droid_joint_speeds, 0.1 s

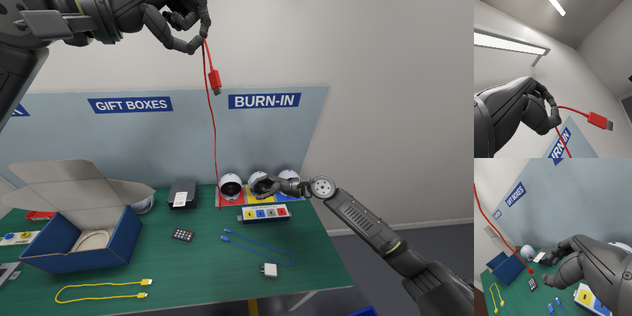R joints 22 48 -28 109 102 -45 25, 475 -99 1036, -27 88 -39, 96 29 0, 26, tips 12 20 104, 20 59 105, 5 59 106, -8 34 55, -18 33 50. L joints 97 44 -50 108 106 -41 10, 444 16 1450, 24 -75 -61, -27 56 -79, 0, tips 15 -32 91, 16 -43 92, 5 -38 54, -8 -35 48, -18 -35 44. Torso joints 780. Base. Camera 139 -7 1461, 78 -6 -63, -8 -100 0

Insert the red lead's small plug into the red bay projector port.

[0.23, -0.35, -0.16, -0.40, 0.14, -0.33, -0.47, 0.68, 0.000, 0.000, 0.000, 0.000, 0.000, 0.000, 0.000, 0.000, 0.000, 0.000, 0.000, 0.000, 0.000, 0.000, 0.000, -0.32, -0.18, 0.33, -0.29, 0.67, -0.17, -0.80, 1.00, 0.000, 0.000, 0.000, 0.000, 0.000, 0.000, 0.000, 0.000, 0.000, 0.000, 0.000, 0.000, 0.000, 0.000, 0.000, -0.001, 0.000, 0.000, 0.00]
